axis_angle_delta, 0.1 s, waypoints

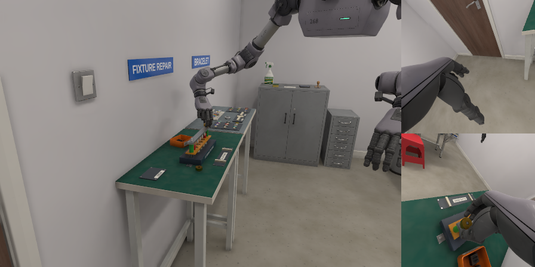R 333 -438 119, 0 1 -100, 34 94 0, 31, tips 15 24 124, 23 70 125, 5 70 125, -11 40 66, -27 38 59. L 381 348 206, 0 0 -100, -100 0 0, 96, tips 15 12 123, 26 -105 124, 5 -106 125, -16 -106 122, -40 -102 103. Base. Camera 1158 557 476, -59 -75 -30, -79 62 1

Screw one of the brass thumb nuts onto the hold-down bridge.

right position: 0.0 0.1 0.0; rotation: 0.37 0.68 -0.64 0.2; gripper: 3.0; thumb: 0.0 0.0 0.0; index: 0.0 -0.1 0.0; ring: 0.0 0.0 0.0; little: 0.0 0.0 0.0
left position: 0.0 0.0 0.0
base: 0.1 0.0 0.0
